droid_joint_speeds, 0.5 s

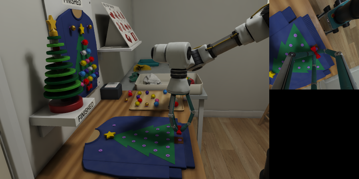R joints 57 24 -63 104 -117 101 129, 433 35 882, 2 11 -99, -50 86 9, 6, tips 0 -5 198, 15 9 199, -5 2 199. Torso joints 386. Base. Camera 466 717 1281, 17 -93 -32, -98 -16 -6

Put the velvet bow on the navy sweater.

[-0.01, 0.00, -0.01, -0.01, -0.01, -0.01, 0.00, 1.00, 0.000, 0.000, 0.000, 0.000, 0.000, 0.000, 0.000, 0.000, 0.000, 0.000, 0.000, 0.000, 0.000]
